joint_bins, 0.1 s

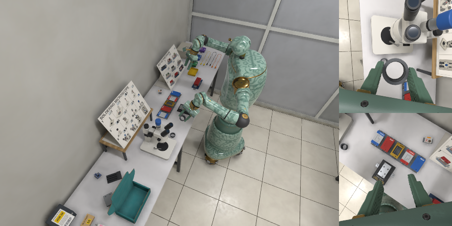R joints 104 16 -68 100 127 -124 -85, 473 -5 411, 32 18 -93, 50 -87 0, 46. L joints 84 90 -66 118 102 -92 -61, 456 473 319, 50 12 -86, 79 -47 39, 43. Torso joints 340. Base. Camera 427 1438 1443, 9 -66 -75, -99 -14 1

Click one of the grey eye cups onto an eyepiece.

128 128 128 128 128 128 128 106 127 123 129 117 122 130 134 78 128 128 128 128
